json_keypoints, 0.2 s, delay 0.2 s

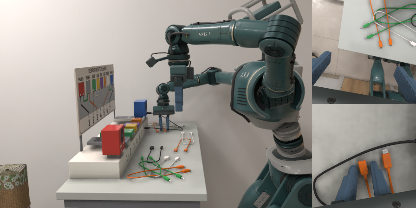R 461 -371 15, -4 20 -98, 98 18 0, 23. L 362 319 244, 0 0 -100, 0 -100 0, 110. Base. Camera 334 1325 392, 10 -98 -14, -100 -10 -3
{"right": {"points": [466.4, -395.1, 132.7, 440.4, -374.6, 15.3, 482.6, -366.8, 15.2]}, "left": {"points": [361.9, 319.2, 364.2, 362.0, 254.2, 244.2, 361.8, 384.2, 244.2]}, "base": [0.0, 0.0, 0.000]}

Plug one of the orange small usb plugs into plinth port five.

{"right": {"points": [466.2, -394.9, 132.6, 450.5, -372.6, 15.2, 472.0, -368.5, 15.2]}, "base": [0.2, 0.0, 0.000]}
